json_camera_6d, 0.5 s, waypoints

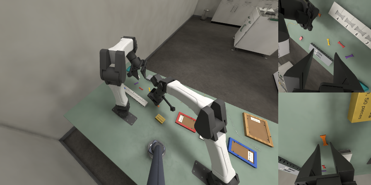R 139 85 702, -18 43 88, -66 61 -44, 30. L 15 -104 669, 51 59 63, -80 6 60, 58. Camera 637, 0 -60 -80
{"right": {"position": [0.139, 0.085, 0.702], "rotation": [0.728, 0.663, -0.173, -0.660, 0.611, -0.437], "gripper": 0.030}, "left": {"position": [0.015, -0.104, 0.669], "rotation": [-0.318, 0.804, -0.502, -0.800, 0.056, 0.597], "gripper": 0.058}}

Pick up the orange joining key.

{"right": {"position": [0.141, 0.093, 0.710], "rotation": [0.731, 0.662, -0.168, -0.654, 0.607, -0.452], "gripper": 0.030}, "left": {"position": [0.015, -0.104, 0.669], "rotation": [-0.318, 0.804, -0.502, -0.801, 0.056, 0.596], "gripper": 0.058}}
